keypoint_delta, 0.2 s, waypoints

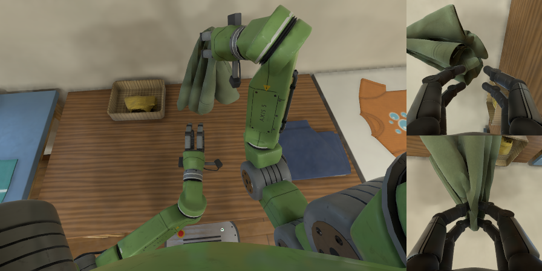R 24 343 451, -35 57 74, -93 -14 -33, 1, tips 18 -9 147, 18 7 146, -18 7 146, -18 -10 148. L -24 596 338, 4 -1 100, 7 100 0, 32, tips 18 24 147, 18 -24 146, -18 -24 146, -18 24 147. Base. Head -5 62. Camera 803, 0 88 47, 100 0 0

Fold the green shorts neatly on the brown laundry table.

R500500499495500499504501502t501528483i500461473m500462473r500541471 L504498508479500501505492499t500500500i500500500m500500500r500500500 B500500500
